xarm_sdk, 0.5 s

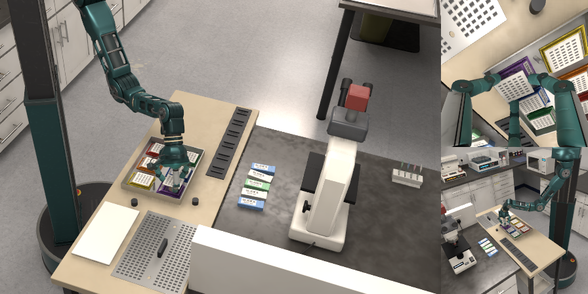R 296 -463 946, 0 0 -100, 0 100 0, 56, tips 0 -37 152, 31 18 152, -32 18 153. Base. Camera 94 -1601 2136, 22 71 -66, 97 -23 8
arm.set_servo_cartesian([296.2, -462.7, 945.7, 180.0, -0.1, 180.0])
arm.set_gripper_position(322)
arm.move_thumb(0.0, -36.6, 152.4)
arm.move_index(30.8, 17.8, 152.1)
arm.move_middle(-31.9, 18.4, 152.6)
base.move(0.0, 0.0, 0.0)

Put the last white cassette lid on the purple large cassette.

arm.set_servo_cartesian([295.3, -463.9, 937.3, 180.0, -0.1, 180.8])
arm.set_gripper_position(236)
arm.move_thumb(0.0, -33.7, 151.8)
arm.move_index(28.8, 16.8, 152.1)
arm.move_middle(-27.9, 15.4, 151.6)
